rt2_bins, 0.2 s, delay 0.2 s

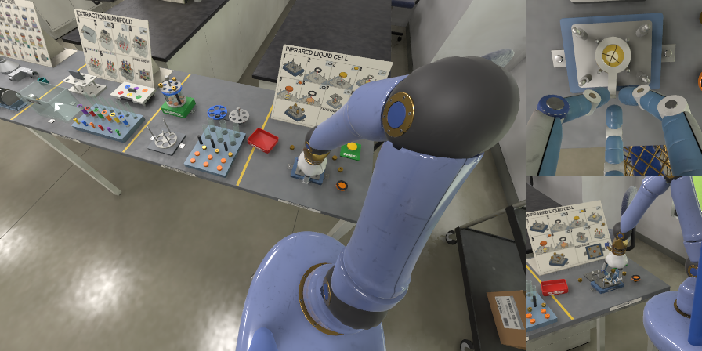R 442 78 61, 25 -4 -97, -63 -77 -13, 11, tips 0 -14 146, 12 7 146, -11 7 146. Base. Camera 7 163 702, 52 10 -85, 18 -98 0

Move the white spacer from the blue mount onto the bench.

0 128 128 124 128 128 127 234 128 128 128 128 128 128 128 128 128 128 128 128
